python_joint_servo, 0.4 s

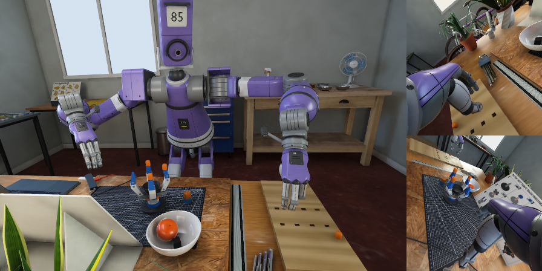R joints 41 61 6 129 81 -84 -8, 416 -258 171, 0 -1 -100, 70 71 0, 96, tips 15 -12 123, 21 106 124, 4 106 125, -13 107 122. L joints 131 74 -112 96 80 -42 21, 561 379 118, -2 -2 -100, -99 12 1, 28, tips 15 -25 124, 23 -68 126, 6 -68 125, -10 -40 66. Torso joints 358. Base. Camera 1081 223 479, -94 -11 -32, -11 99 -4
right.servo_j([0.716, 1.062, 0.105, 2.246, 1.418, -1.460, -0.148])
right.gripper.move(0.096)
right.move_thumb(0.015, -0.012, 0.123)
right.move_index(0.021, 0.106, 0.124)
right.move_middle(0.004, 0.106, 0.125)
right.move_ring(-0.013, 0.107, 0.122)
left.servo_j([2.291, 1.294, -1.961, 1.677, 1.399, -0.730, 0.362])
left.gripper.move(0.028)
left.move_thumb(0.015, -0.025, 0.124)
left.move_index(0.023, -0.068, 0.126)
left.move_middle(0.006, -0.068, 0.125)
left.move_ring(-0.010, -0.040, 0.066)
torso.move(0.358)
base.move(0.000, 0.000, 0.000)

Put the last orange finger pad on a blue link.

right.servo_j([0.716, 1.063, 0.104, 2.246, 1.417, -1.460, -0.147])
left.servo_j([2.163, 1.290, -1.923, 1.384, 1.590, -0.637, 0.087])
left.move_ring(-0.010, -0.040, 0.065)
